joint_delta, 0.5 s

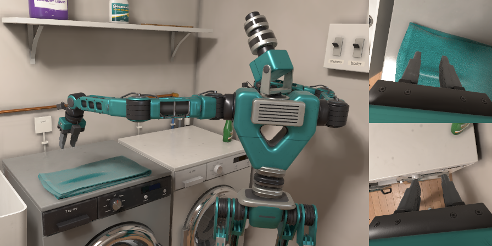R joints 91 13 -82 87 -103 74 31, 517 71 228, 33 33 -88, 70 -71 0, 42. L joints 87 125 -92 64 -86 65 -12, 57 821 164, 20 33 -92, 76 -64 -6, 37. Torso joints 244. Camera -1232 241 627, 96 7 -26, 9 -100 4

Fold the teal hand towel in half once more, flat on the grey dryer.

R500500500499500500500500 L490556483519521523454519
